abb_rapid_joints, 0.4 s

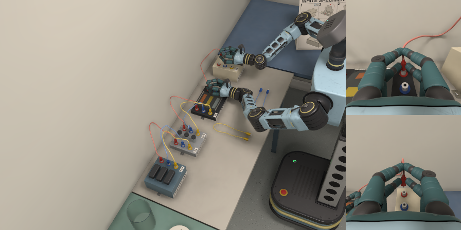R joints 71 47 -101 104 -29 -63 -158, 645 -187 180, 100 -1 -2, -1 -100 0, 0, tips 19 -3 130, 19 5 132, -19 11 130, -19 -10 130. L joints 55 0 -97 54 -41 -61 -151, 663 -35 71, 100 -7 0, -7 -100 0, 0, tips 19 3 131, 19 -6 132, -19 -10 130, -19 11 131. Torso joints 684. Base. Camera 1 1263 1615, 38 -51 -77, -88 -45 -13
T_ROB_R: MoveAbsJ [70.9,47.1,-100.7,103.6,-28.8,-63.5,-157.8], vmax, fine, tool0;
T_ROB_R: g_MoveTo 0.0;
T_ROB_R: Set_thumb [18.7,-3.5,130.2];
T_ROB_R: Set_index [18.6,5.5,131.5];
T_ROB_R: Set_middle [-18.6,10.9,130.0];
T_ROB_R: Set_ring [-18.6,-10.2,129.7];
T_ROB_L: MoveAbsJ [55.1,0.0,-97.2,53.7,-41.1,-60.9,-151.3], vmax, fine, tool0;
T_ROB_L: g_MoveTo 0.0;
T_ROB_L: Set_thumb [19.1,3.1,130.9];
T_ROB_L: Set_index [18.6,-5.9,132.1];
T_ROB_L: Set_middle [-18.6,-10.1,130.4];
T_ROB_L: Set_ring [-18.6,11.0,130.5];
Set_torso [683.8];
Set_base [0.0,0.0,0.0];

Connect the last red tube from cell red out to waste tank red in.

T_ROB_R: MoveAbsJ [71.0,46.8,-100.6,103.0,-28.6,-63.1,-157.7], vmax, fine, tool0;
T_ROB_R: Set_thumb [18.6,27.3,107.4];
T_ROB_R: Set_index [18.6,-38.6,90.4];
T_ROB_R: Set_middle [-18.6,-30.9,95.3];
T_ROB_R: Set_ring [-18.6,30.2,95.5];
T_ROB_L: MoveAbsJ [53.8,-2.0,-98.0,48.9,-42.0,-59.2,-148.7], vmax, fine, tool0;
T_ROB_L: Set_thumb [18.7,-28.1,106.3];
T_ROB_L: Set_index [18.6,39.2,88.6];
T_ROB_L: Set_middle [-18.6,32.1,94.5];
T_ROB_L: Set_ring [-18.6,-32.1,93.9];
Set_torso [683.0];
Set_base [-0.1,0.1,0.0];
